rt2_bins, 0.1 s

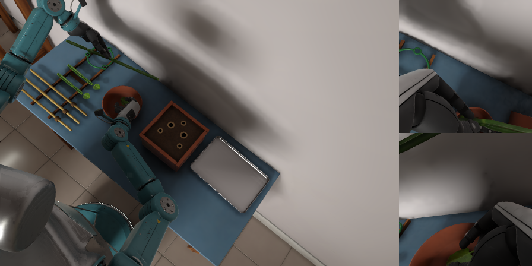R 553 157 55, 27 71 -65, 93 -35 -1, 14, tips 15 27 124, 15 67 126, 6 44 73. L 615 257 199, -20 -91 -35, -53 -20 82, 0, tips 15 -38 124, 16 -57 126, 6 -45 63. Base. Camera 231 -259 1100, 36 9 -93, 56 -82 13

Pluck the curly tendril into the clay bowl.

0 128 128 128 128 128 128 217 128 128 128 128 128 128 128 128 128 128 128 128 128 128 128 255 128 128 128 128 128 128 128 128 128 128 128 128
